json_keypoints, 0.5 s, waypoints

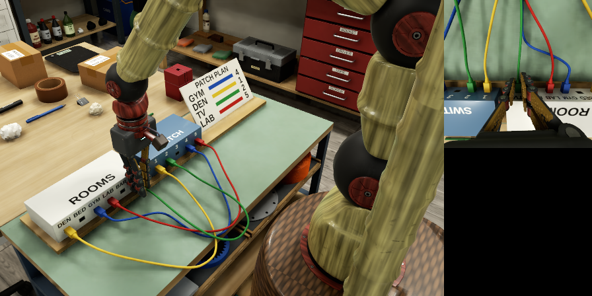R 518 66 44, 3 0 -100, -4 100 0, 13. Base. Camera -49 496 670, 48 -64 -60, -79 -61 0
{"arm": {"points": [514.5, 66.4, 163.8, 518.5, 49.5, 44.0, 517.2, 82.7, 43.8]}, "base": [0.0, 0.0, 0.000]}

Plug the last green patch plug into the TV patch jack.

{"arm": {"points": [509.9, 67.9, 162.1, 522.6, 57.1, 42.8, 522.5, 77.6, 42.7]}, "base": [0.1, 0.0, 0.000]}
